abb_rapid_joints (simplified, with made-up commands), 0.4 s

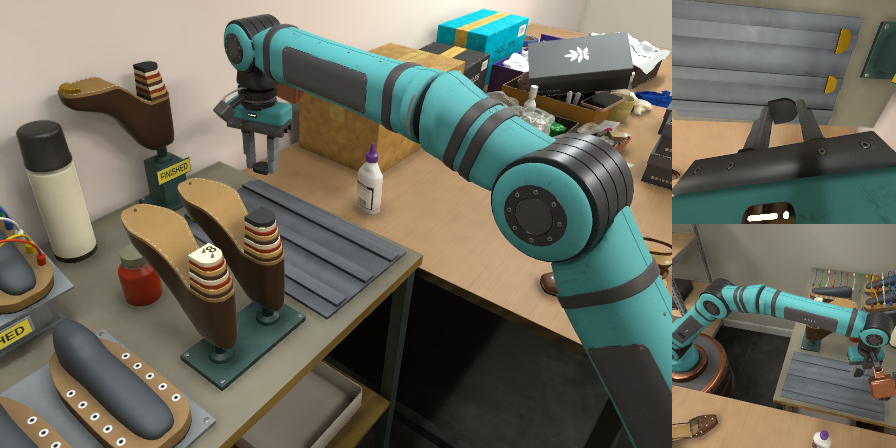R joints 25 37 53 0 89 66, 922 -400 137, 0 0 -100, 100 -2 0, 35. Base. Camera 489 389 622, 27 -77 -57, -93 -35 3
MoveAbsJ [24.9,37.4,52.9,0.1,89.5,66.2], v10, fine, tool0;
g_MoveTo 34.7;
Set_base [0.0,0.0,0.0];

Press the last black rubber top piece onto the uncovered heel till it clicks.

MoveAbsJ [21.8,32.6,53.9,0.0,93.3,26.9], v200, fine, tool0;
g_MoveTo 25.8;
